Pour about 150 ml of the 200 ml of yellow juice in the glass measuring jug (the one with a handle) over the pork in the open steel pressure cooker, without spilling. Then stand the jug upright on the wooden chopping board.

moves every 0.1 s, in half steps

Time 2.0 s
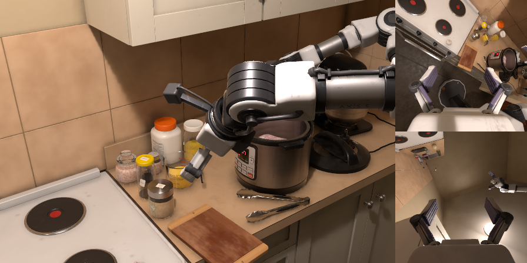C528 R538619536433508427571478433096e649587576 L501598416467575558546459579096e597558370

R503498498500500500479 L502498496
R502504499504500500500
R497512499513498499500
R492522502524496497500
R491530505533496496500
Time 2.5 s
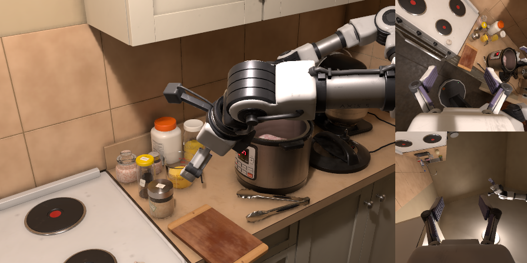C528 R537622537434517427572485432075e647586575 L501598415467575558546460579096e597558370

R491534508537496496500
R489536509539496495500
R489538509539494495500
R490536511541494494500
R492536510541494494500
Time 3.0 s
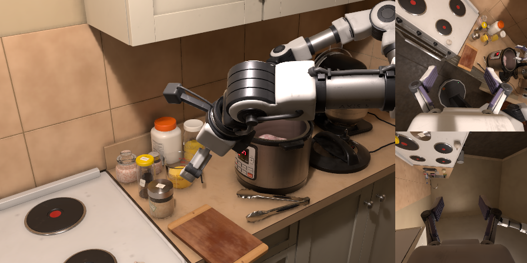C528 R534631540438541433575504433075e641580569 L501598415467575558546460579096e597558370

R493534511541494494500
R493534511540494497500
R492532514540494497500
R494532513541494494500
R494530513541494494500
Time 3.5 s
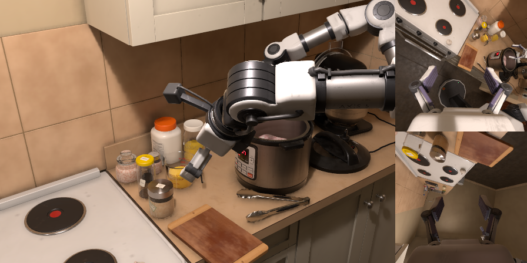C528 R531641544444566450579525444075e635575562 L501598415467575558546460579096e597558370

R493530511539494495500
R491530512540494497500
R492528514540494497500
R494526513539492495500
R491524512539492495500
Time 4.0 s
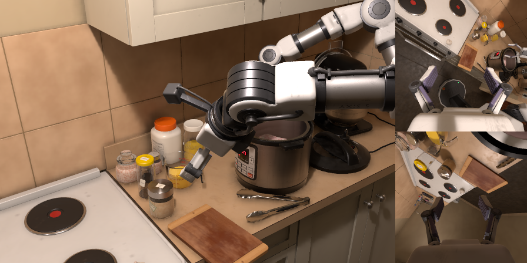C528 R529649548449582472584539461075e628571553 L501598415467575558546460579096e597558370

R488524512541492494500
R489524509541492494500
R486522508539490495500
R485522507539490495500
R484522505537490496500
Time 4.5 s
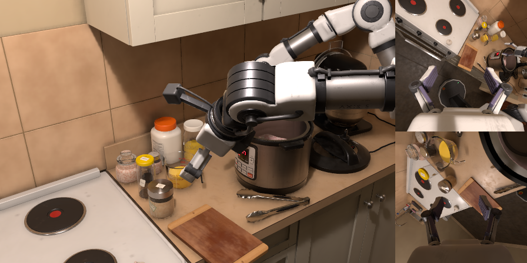C528 R524656551454589498588545483075e618568541 L501598415467575558546460579096e597558370

R481522504538488498500
R480520502537486496500
R478520502537486496500
R477522500537486496500
R476522498537484496500
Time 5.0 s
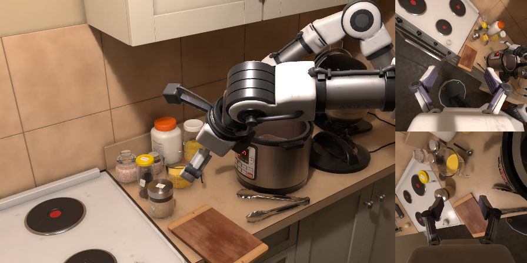C528 R518662551456587522590543509075e607568528 L501598415467575558546460579096e597558370

R475524497536482494500
R476526498534480494500
R477530500534480494500
R480532502532478495500
R483536503531476493500
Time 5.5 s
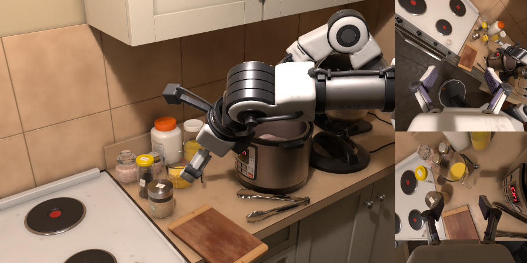C528 R512670551455581539587531537075e596573518 L501598415467575558546459579096e597558370

R486540508529474494500
R488542512528472492500
R492546514525472492500
R495548515524470493500
R497550514522468494500
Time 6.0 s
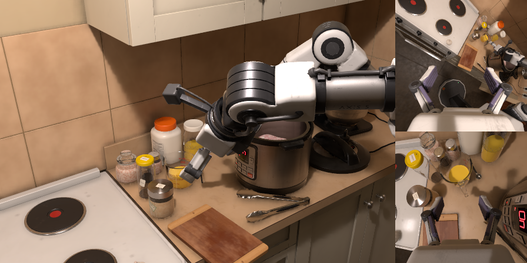C528 R509681554451575544578515561075e587581519 L501598415467575558546459579096e597558370

R497550514522466494500
R498550513519468493500
R497552511516472495500
R495548510510478497500 L503500501
R492542510506486499500
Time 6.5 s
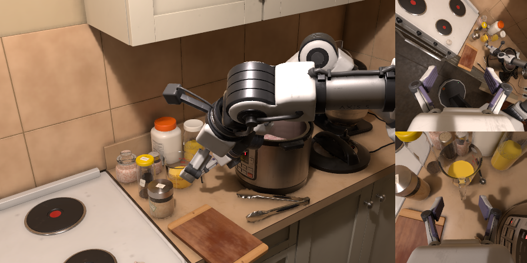C528 R507694557443571542560501580075e581590526 L501598415467575558546459579096e597558370

R495526508503492501500
R499510503
hold
hold
hold
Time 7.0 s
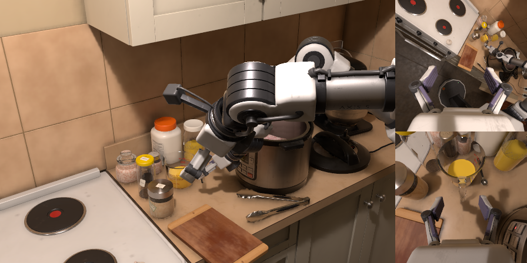C528 R506697558442571540557500582075e580592528 L501598415467575558546459579096e598558370

hold
hold
hold
R504498500
hold
hold
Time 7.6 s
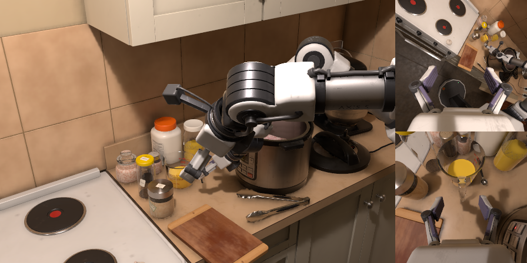C528 R506697558442571540557500582075e580592528 L501598415467575558546459579096e597558370

R501500502500500500492
R495508508
R488516514500500500476
R478528522
R472536526500500500482 L503498501
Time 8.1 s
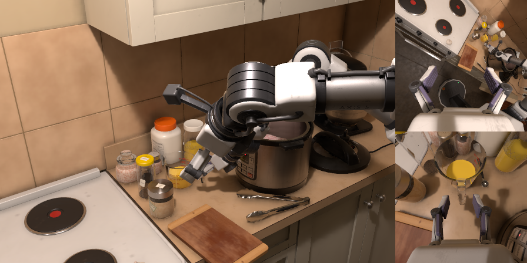C528 R503701561442571540557500582051e578596530 L501598415467575558546459579096e597558370

R471538525
R475532520500500500492
R482524513
R489514509
R496506505
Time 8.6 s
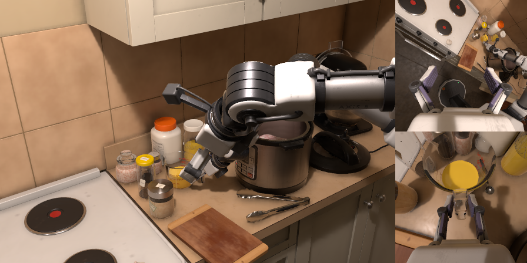C528 R497709565442571540557500582032e573605533 L501598415467575558546459579096e598558370

hold
hold
R500500500501500502468
hold
R503500501500500500500
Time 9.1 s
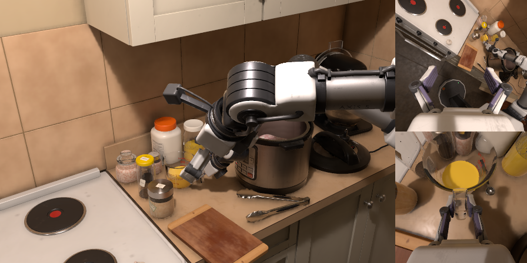C528 R496709566442571540557500582015e573606533 L501598415467575558546459579096e597558370

R503498501
hold
hold
R503494501 L504494500
R503484501e497492499 L504486500e492490502
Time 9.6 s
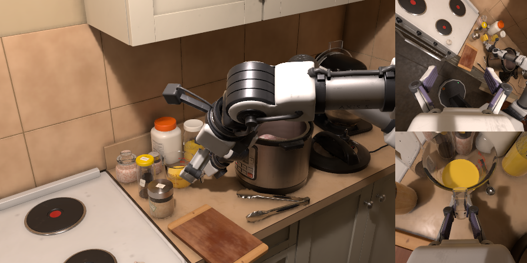C528 R496709566442571540557500582013e573606533 L501598415467575558546459579096e598558370

R503470501e497478499 L503472498e492474502
R502450499e496464498 L503456498e490462503
R503438498e501454497 L505444497e490458503
R505434497e501452497 L507446496e490458506
R503438498503500505500e499454498 L505448497e489458504
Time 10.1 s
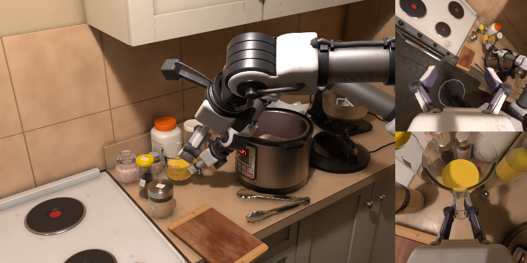C528 R497699566443572540557500582013e574595533 L501587415467575558546459579096e598548370

R502446499e496460498 L503454498e489458504
R501452497e496462498 L502456499e489458504
R502450499e496462498 L502454499e490458503
R502450499e496460498 L503454498e490458503
R503448498e496460498 L505454497e490458503
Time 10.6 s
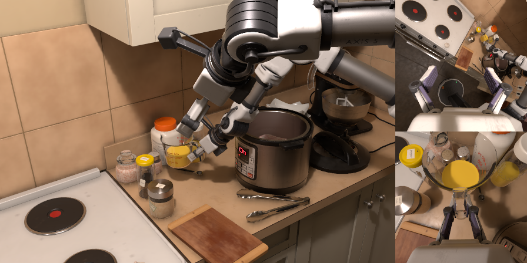C528 R496687566442571540557500582013e574584533 L501575416467575558546459579096e598537370

R503450498e496462498 L505456497e490460503
R503448498e496462498 L505454497e490460503
R503456498e495466499 L503462498e489460502
R503468498503500505500e492476498 L503474498e489464502
hold
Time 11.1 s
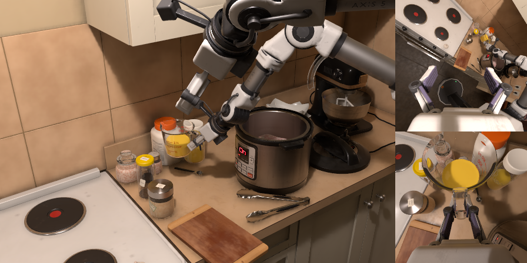C528 R497677566442571540557500582013e573574533 L501566415467575558546459579096e598526370

hold
hold
R502492499
hold
R503492498
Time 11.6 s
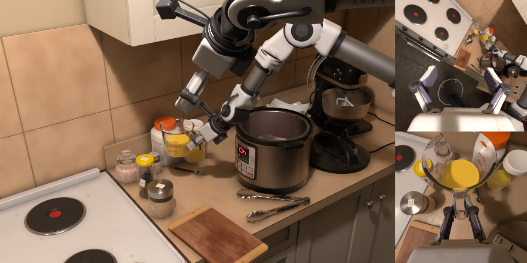C528 R496677566442571540557500582013e573574533 L501566415467575558546459579096e598525370

R510484497504504502500
R520474495504510502500
R533458492501516502500
R545444489501524502500
R553432487502530503500
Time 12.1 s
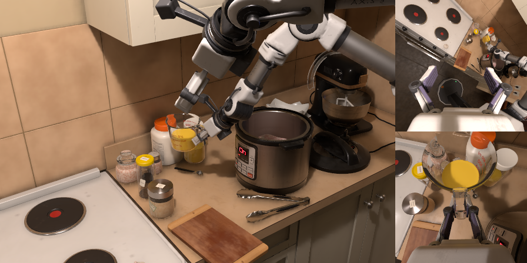C528 R502671565447571547566500575013e576567530 L501566416467575558546459579096e598525370

R561428484502534503500
R562426483502536503500
R564428482503536501500
R565432480503534501500
R568434478504534502500
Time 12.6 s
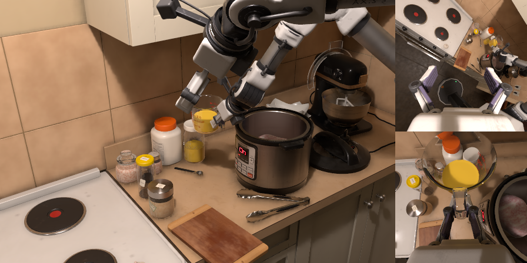C528 R518654561464571561586500551013e584552518 L501566415467575558546459579096e598525370

R573438474501534502500
R581444472497534499500
R586456472492532498500
R589466470486530497500
R586474469481526495500
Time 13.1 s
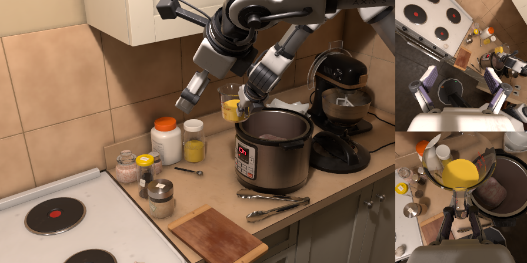C528 R538643555484576563597501523013e595540508 L501566415467575558546459579096e598525370

R585480467476524496500
R583484466475522497500
R579486464474522499500
R572488464476520498500
R561490466478516499500
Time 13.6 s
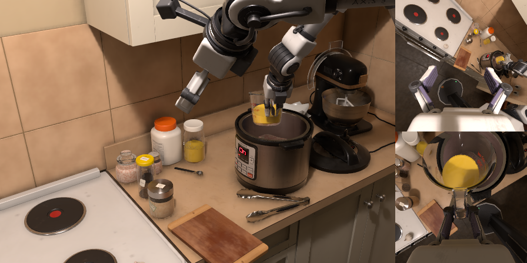C528 R557640546497590544600501503013e609531511 L501566415467575558546459579096e597525370

R546492472484512500500
R531494479488508500500
R520496486493506500500
hold
R503494498503500501500
